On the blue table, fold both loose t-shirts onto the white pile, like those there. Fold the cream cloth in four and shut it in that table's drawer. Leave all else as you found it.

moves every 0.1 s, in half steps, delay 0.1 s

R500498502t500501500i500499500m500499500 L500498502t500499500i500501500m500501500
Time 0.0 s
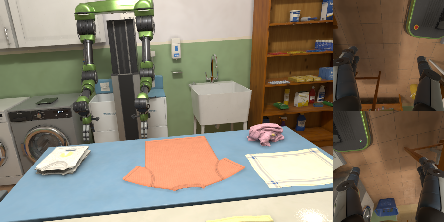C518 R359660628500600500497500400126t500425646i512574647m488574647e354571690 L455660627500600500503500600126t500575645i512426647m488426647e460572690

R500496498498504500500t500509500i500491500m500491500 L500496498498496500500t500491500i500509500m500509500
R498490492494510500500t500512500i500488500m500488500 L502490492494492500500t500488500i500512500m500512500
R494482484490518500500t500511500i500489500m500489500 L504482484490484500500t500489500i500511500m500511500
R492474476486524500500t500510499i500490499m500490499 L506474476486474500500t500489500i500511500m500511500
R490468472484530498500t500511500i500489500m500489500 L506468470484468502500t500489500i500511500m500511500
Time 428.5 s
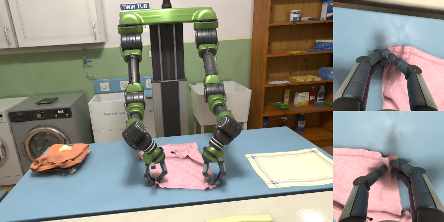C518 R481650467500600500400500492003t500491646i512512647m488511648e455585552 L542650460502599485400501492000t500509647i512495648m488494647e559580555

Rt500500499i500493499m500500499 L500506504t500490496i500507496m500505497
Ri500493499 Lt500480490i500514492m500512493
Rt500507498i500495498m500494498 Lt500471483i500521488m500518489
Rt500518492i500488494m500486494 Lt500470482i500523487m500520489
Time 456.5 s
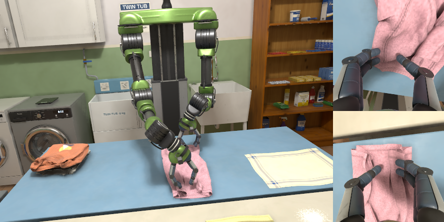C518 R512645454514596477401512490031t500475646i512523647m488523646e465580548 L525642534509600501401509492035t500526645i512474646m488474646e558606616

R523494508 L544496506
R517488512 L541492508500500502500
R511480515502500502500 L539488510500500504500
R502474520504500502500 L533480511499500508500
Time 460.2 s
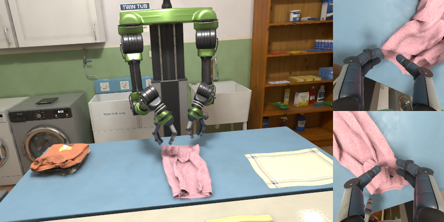C518 R491626515499600495408502539033t500474646i512524647m488524646e453606600 L532633543500600500419500441033t500526646i512475647m488476647e562606633

R487518603506530499500 L487510509500476500500
R492520602508530499500 L487512509500476500500
R494524600508532501500 L485514509500476500500
R502532597506530501500 L485516507498476500500
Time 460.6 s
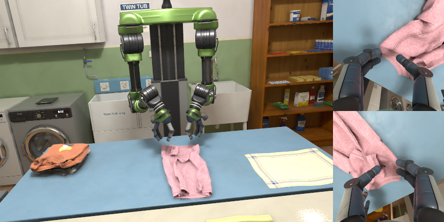C518 R489629531500600498416501555033t500474646i512524647m488524646e448606616 L530635544500600500428500431033t500526646i512475647m488476647e563605636

R509540589504526500500 L485520505498478500500
R512544576500520500500 L487522505500482500500
R514544560500514500500 L489520505500486500500
R514538544500510500500 L492516503500488500500
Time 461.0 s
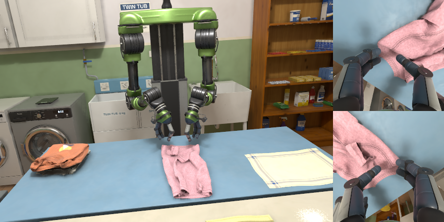C518 R491636543499600500424499565033t500474646i512524647m488524646e441605628 L528638545500600500436500423033t500526646i512475647m488476647e565605637

R511530531500508498500 L494512503
R508518519 L496508502500494500500
hold
hold
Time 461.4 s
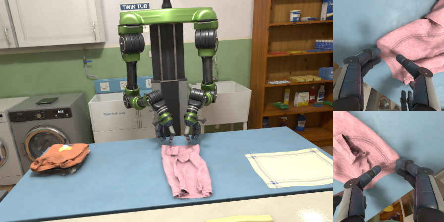C518 R493639547500600500426500567033t500474646i512524647m488524646e438604631 L527640545500600500439500421033t500526646i512475647m488476647e565605637

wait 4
R500500500
hold
hold
R500506502 L500504500
R500510502 L500508500
R500518502 L502516502
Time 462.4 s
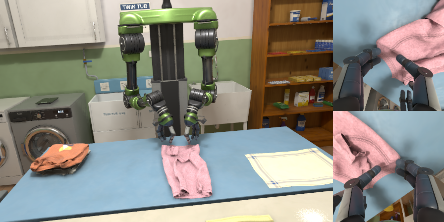C518 R493640547500600500426500567033t500474646i512524647m488524646e437604632 L527640545500600500439500421033t500526646i512475647m488476647e565605637

R500522500 L502522502498500502500
R500526500 L502526502
R500528498 L502526502
R500526498 L500524502
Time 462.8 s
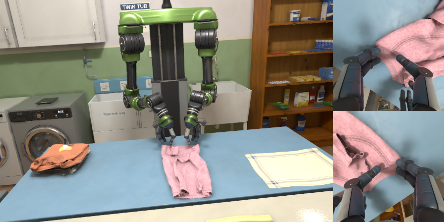C518 R493644547500600500426500567033t500474646i512524647m488524646e437603632 L527644545500600500439500421033t500526646i512475647m488476647e566604639

R500522500500502500500 L500520500
R500516500 L500516500
R500512500 L500512502
hold
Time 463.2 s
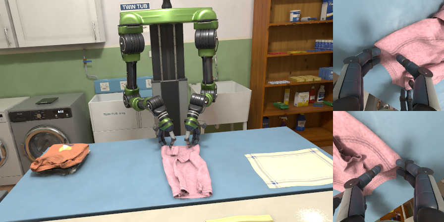C518 R493647547500600500427500568033t500474646i512524647m488524646e437603632 L527647545499600500439499421033t500526646i512475647m488476647e566604639

hold
R500500502
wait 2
R500500502 L502502500
R500504502 L502504500
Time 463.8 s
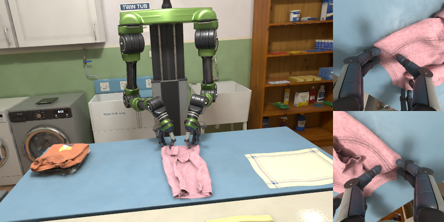C518 R493648547500600500427500568032t500474646i512524647m488524646e437603632 L527648545499600500439499421033t500526646i512475647m488476647e566604640

R500506502 L500506500
R500508500 L500506502
R500508500 L500508502
R500510500 L500508502
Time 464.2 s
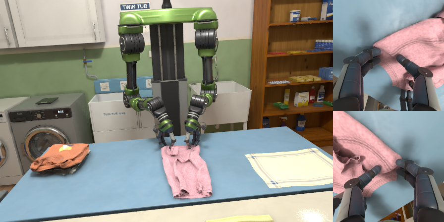C518 R493649547500600500427500568032t500474646i512524647m488524646e437603633 L527649545499600500439499421033t500526646i512475647m488476647e566604640

R500510502 L500508502
R500510502 L500508502
R500510502 L500508502
L500508500
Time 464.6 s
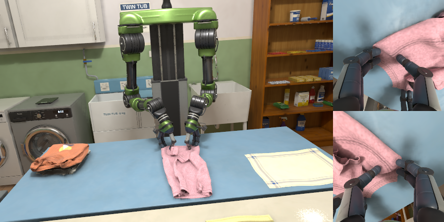C518 R493650546500600500427500568032t500475645i512524646m488524646e437603633 L527650545499600499439499421033t500526646i512475647m488476647e566604640

hold
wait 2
Rt500504500i500496500m500495500 Lt500495500i500506500m500506500
R502506500 L498506498
R504506498t500504500 L496506498t500495500i500506500m500506500
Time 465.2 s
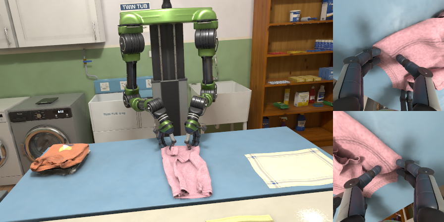C518 R493650546500600500427500568030t500476645i512524646m488522646e437603633 L527650544499600499439499421030t500524646i512477647m488478647e566604640

R504506496t500504500i500496500m500495500 L496506496t500495500i500506500m500506500
R504508496t500504500i500496500m500495500 L496506496t500495500i500506500m500506500
R504508496t500504500m500495500 L496504496t500495500i500506499m500506499
R504506496t500504501i500496501m500495500 L496506498t500495500i500506499m500506499
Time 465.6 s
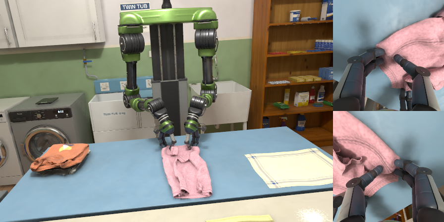C518 R494650546500600500427500568020t500481645i512519646m488517647e437604631 L526650543499600499439499421018t500519645i512484647m488484647e566605639

Rm500495500 Lt500495500i500506500m500506500
Rt500503501i500497501m500495500 Lt500495500
R500508502t500505500i500495500m500495500 Lt500496500i500505500m500505500
Rt500505500i500495500m500495500 Lt500495500i500506500m500506500
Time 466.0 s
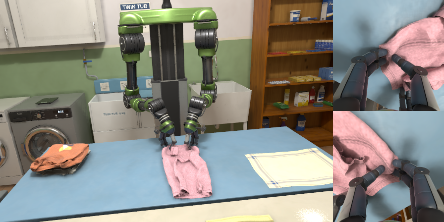C518 R494650545500600500427500568013t500484646i512516647m488512647e438604631 L526650543499600499439499421007t500514645i512489647m488490647e565605638

Rt500505500i500495500m500495500 Lt500501500i500506500m500506500
Rt500501500i500495500m500494500 Lt500501500i500506500m500506500
Rt500499500i500495500m500494500 Li500507499m500507499
Ri500495500m500494500 Lt500495499i500505498m500505498
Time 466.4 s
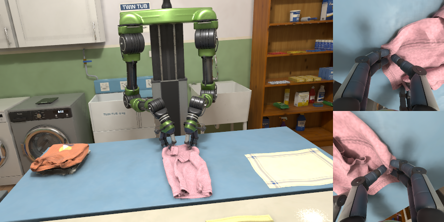C518 R495650545500600499427501568005t500487646i512511646m488507647e438604631 L526650543499600499439499421003t500514645i512494647m488495648e566605638

Ri500495500m500494499 Lt500484494i500512494m500512494
R498506502i500495500 Lt500475487i500519489m500518489
Ri500495500 Lt500473485i500521488m500520488
Ri500495500
Ri500495500
Ri500499499
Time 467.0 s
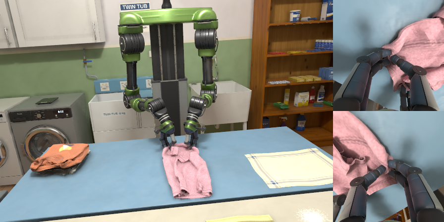C518 R494650545500600500427500568001t500485646i512505647m488502647e438604631 L526650543499600499439499421000t500512644i512496646m488498645e565605638

Rt500512495i500491495m500490495
Rt500521490i500484492m500483491
Rt500527485i500479489m500479488
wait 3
R499502508i500481490 L501502510
R499498512 L500496518
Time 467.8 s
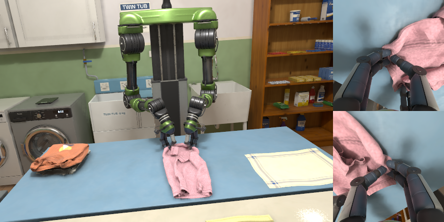C518 R494650545500600500427500568000t500488644i512503646m488500646e438604631 L526650543499600499439499421000t500512644i512496646m488498645e566605638

R498490520 L499488532502502498500
R495482526 L498480542
R497470526 L496468542
R498460522500498502500 L496460536
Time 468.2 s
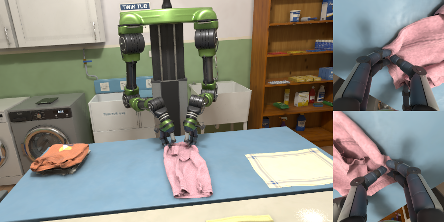C518 R494648548500600500427500568000t500488644i512503646m488500646e436603633 L526648548500600500439500421000t500512644i512497646m488499645e568604642

R499452512 L498452524
R498448502 L499448510
R499446492 L500446498
R501446486 L499446490
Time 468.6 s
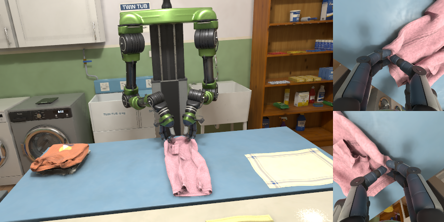C518 R494640549499600500426499567000t500488644i512503646m488500646e436603632 L525640551500600500438500421000t500512644i512497646m488499645e568603642

R502446480 L499446486
R500450476 L500448482502500498500
R501452470500502500500t500524487 L501452474
R502456464 L501456468
